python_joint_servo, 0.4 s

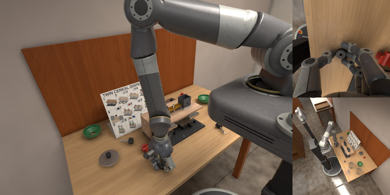R joints -45 65 -1 125 -4 -11 47, 308 234 25, 0 0 -100, 99 11 0, 31, tips 0 -29 176, 30 7 178, 0 25 178, -30 12 178. Torso joints 920. Base. Camera -93 524 678, 76 -44 -48, -54 -84 -8
arm.servo_j([-0.782, 1.129, -0.022, 2.174, -0.074, -0.184, 0.827])
arm.gripper.move(0.031)
arm.move_thumb(0.000, -0.029, 0.176)
arm.move_index(0.030, 0.007, 0.178)
arm.move_middle(0.000, 0.025, 0.178)
arm.move_ring(-0.030, 0.012, 0.178)
torso.move(0.920)
base.move(0.000, 0.000, 0.000)

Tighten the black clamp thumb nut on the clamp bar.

arm.gripper.move(0.020)
arm.move_thumb(0.000, -0.019, 0.173)
arm.move_index(0.030, 0.002, 0.176)
arm.move_middle(0.000, 0.020, 0.177)
arm.move_ring(-0.030, 0.006, 0.176)
